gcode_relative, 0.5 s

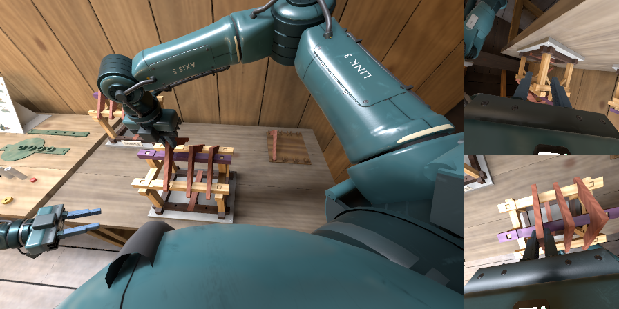R 473 -7 305, 22 -14 -96, -50 -86 0, 11. L 433 275 132, 0 -91 -41, 100 0 0, 38. Base. Head -25 48. Camera 100 -33 619, 61 -28 -74, -42 -91 0

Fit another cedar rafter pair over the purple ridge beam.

T1 G91 G1 X0.3 Y0.0 Z-21.2 A-0.2 B-0.4 C0.5 S0.4
